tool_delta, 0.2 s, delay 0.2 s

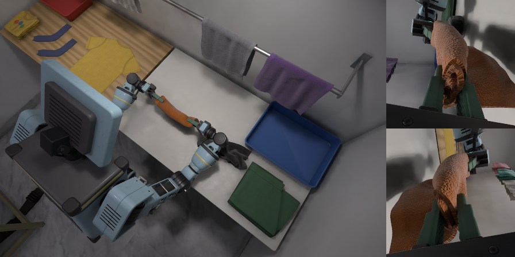R -69 1127 464, -79 17 60, -20 -98 1, 16. L -233 1127 592, 79 18 -59, -7 98 20, 15. Base. Camera 1267, -4 94 35, 100 5 0

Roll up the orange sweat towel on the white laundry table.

R505509498500500556496 L505492498501500444496 B500500500
